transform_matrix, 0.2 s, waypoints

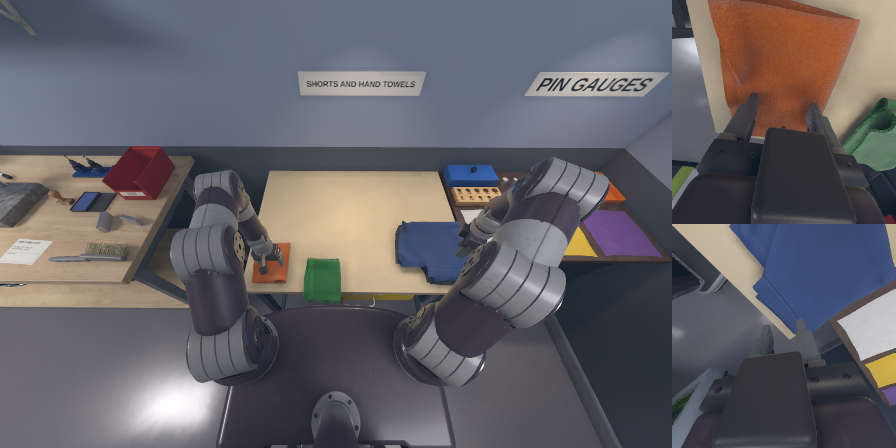R 376 -439 1005, 0 0 -100, 87 -50 0, 35. L 399 266 840, 1 0 -100, 0 -100 0, 70. Base. Head 0 56. Camera 14 -1 1703, 56 0 -83, 0 -100 0
right matrix: 0.496 0.868 0.002 0.376 0.868 -0.496 0.002 -0.439 0.003 0.001 -1.000 1.005; gripper: 0.035
left matrix: 1.000 -0.001 0.013 0.399 -0.002 -1.000 0.003 0.266 0.013 -0.003 -1.000 0.840; gripper: 0.070
base: 0.000 0.000 0.000
head: 0.002 0.979

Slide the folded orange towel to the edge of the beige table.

right matrix: 0.496 0.868 0.002 0.376 0.868 -0.496 0.003 -0.438 0.003 0.000 -1.000 1.005
left matrix: 1.000 -0.002 0.013 0.400 -0.002 -1.000 0.002 0.267 0.013 -0.002 -1.000 0.836
